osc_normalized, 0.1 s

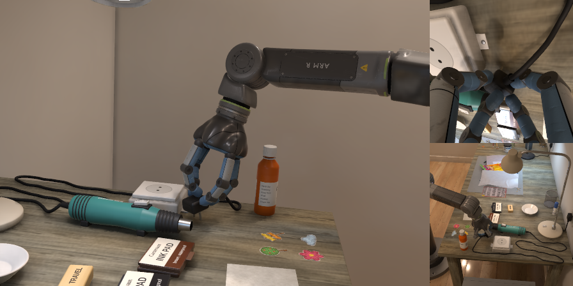R 612 -373 802, 28 21 -94, -60 80 0, 31, tips 0 -26 146, 22 5 144, -3 22 144, -7 0 136. Camera 494 491 1116, 11 -97 -24, -99 -13 6

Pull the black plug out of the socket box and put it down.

[-0.002, 0.001, -0.006, 0.000, 0.000, 0.000, 0.78, 0.000, 0.000, 0.000, 0.000, 0.000, 0.000, 0.000, 0.000, 0.000, 0.000, 0.000, 0.000]
